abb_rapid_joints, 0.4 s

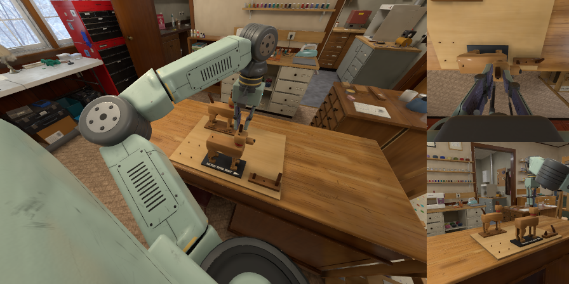R joints -82 110 68 104 65 105 140, 622 188 265, 1 1 -100, 19 -98 -1, 20. Torso joints 618. Base. Head 34 45. Camera 224 45 581, 59 39 -71, 56 -83 0
MoveAbsJ [-81.7,109.6,67.7,103.9,65.4,105.4,139.8], vmax, fine, tool0;
g_MoveTo 20.1;
Set_torso [618.4];
Set_base [0.0,0.0,0.0];
Set_head [33.8,44.9];

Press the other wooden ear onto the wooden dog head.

MoveAbsJ [-84.3,111.4,62.7,107.8,61.5,106.0,136.5], vmax, fine, tool0;
g_MoveTo 26.1;
Set_base [0.0,0.2,0.0];
